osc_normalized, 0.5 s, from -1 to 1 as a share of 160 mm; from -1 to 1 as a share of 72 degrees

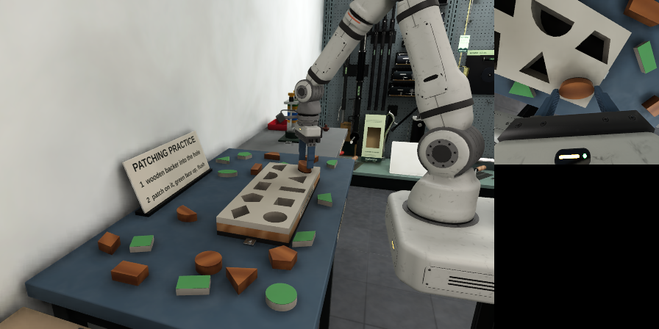R 412 -201 79, 0 0 -100, 44 -90 0, 68. Base. Camera 294 863 420, 27 -91 -32, -96 -28 -1

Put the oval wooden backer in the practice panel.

[0.001, 0.000, -0.008, 0.000, 0.000, 0.000, -0.17, 0.000, 0.000, 0.000]
